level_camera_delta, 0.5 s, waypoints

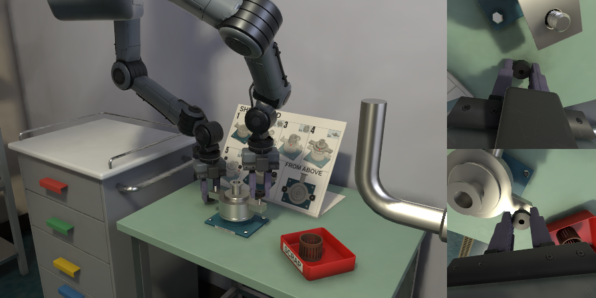R 93 475 1025, 0 100 0, 100 0 4, 28. L -50 565 1192, 0 100 0, -95 0 -30, 29. Base. Camera 593, 0 32 95, 100 1 0

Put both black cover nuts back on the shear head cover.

R500500500500463500492 L504399485499449499491 B500500500
